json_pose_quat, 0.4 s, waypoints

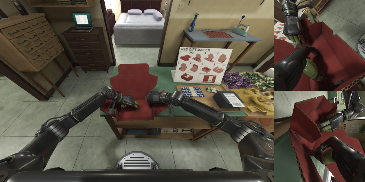R 502 -100 857, 67 4 -74, -3 100 2, 0, tips 15 38 124, 24 50 125, 6 52 125, -11 42 56, -22 42 51. L 441 51 816, 11 0 -99, -6 100 -1, 81, tips 14 1 124, 22 -97 125, 6 -94 125, -10 -41 65, -21 -39 58. Base. Head 0 49. Camera 99 -1 1400, 66 0 -75, 0 -100 0
{"right": {"position": [0.502, -0.100, 0.857], "rotation": [0.358, -0.012, 0.934, 0.014], "gripper": 0.000, "thumb": [0.015, 0.038, 0.124], "index": [0.024, 0.050, 0.125], "middle": [0.006, 0.052, 0.125], "ring": [-0.011, 0.042, 0.056], "little": [-0.022, 0.042, 0.051]}, "left": {"position": [0.441, 0.051, 0.816], "rotation": [0.057, -0.030, 0.998, -0.002], "gripper": 0.081, "thumb": [0.014, 0.001, 0.124], "index": [0.022, -0.097, 0.125], "middle": [0.006, -0.094, 0.125], "ring": [-0.010, -0.041, 0.065], "little": [-0.021, -0.039, 0.058]}, "base": [0.000, 0.000, 0.000], "head": [0.001, 0.852]}

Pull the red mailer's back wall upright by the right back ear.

{"right": {"position": [0.492, -0.100, 0.851], "rotation": [0.430, -0.012, 0.903, 0.018], "thumb": [0.017, 0.058, 0.116], "index": [0.021, 0.040, 0.121], "middle": [0.005, 0.043, 0.120]}, "left": {"position": [0.439, 0.054, 0.806], "rotation": [0.054, -0.028, 0.998, 0.005], "gripper": 0.078, "thumb": [0.015, 0.000, 0.124], "index": [0.024, -0.092, 0.126], "middle": [0.006, -0.093, 0.125]}}
